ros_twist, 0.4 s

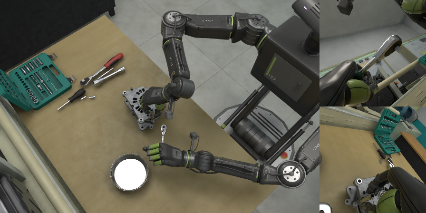R 524 -268 899, 2 0 -100, 54 -84 1, 19, tips 15 30 124, 23 64 125, 7 64 125, -10 40 66, -21 39 59. L 665 -146 913, 74 -58 -34, -21 28 -94, 0, tips 26 -67 106, 21 -44 62, 5 -40 64, -10 -36 59, -18 -33 50. Camera 855 181 1968, -30 -37 -88, -76 65 -1

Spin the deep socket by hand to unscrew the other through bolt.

right_twist: {linear: {x: 0.000, y: 0.000, z: 0.000}, angular: {x: 0.00, y: 0.00, z: 0.00}}
right_gripper: {position: 0.006}
right_thumb: {thumb_x: 0.000, thumb_y: 0.020, thumb_z: 0.002}
right_index: {index_x: 0.000, index_y: -0.019, index_z: 0.000}
right_middle: {middle_x: 0.000, middle_y: -0.017, middle_z: 0.000}
right_ring: {ring_x: 0.000, ring_y: 0.000, ring_z: 0.000}
right_little: {little_x: 0.000, little_y: 0.000, little_z: 0.000}
left_twist: {linear: {x: 0.000, y: 0.000, z: 0.000}, angular: {x: 0.00, y: 0.00, z: 0.00}}
left_gripper: {position: 0.000}
left_thumb: {thumb_x: 0.000, thumb_y: 0.000, thumb_z: 0.000}
left_index: {index_x: 0.000, index_y: 0.000, index_z: 0.000}
left_middle: {middle_x: 0.000, middle_y: 0.000, middle_z: 0.000}
left_ring: {ring_x: 0.000, ring_y: 0.000, ring_z: 0.000}
left_little: {little_x: 0.000, little_y: 0.000, little_z: 0.000}
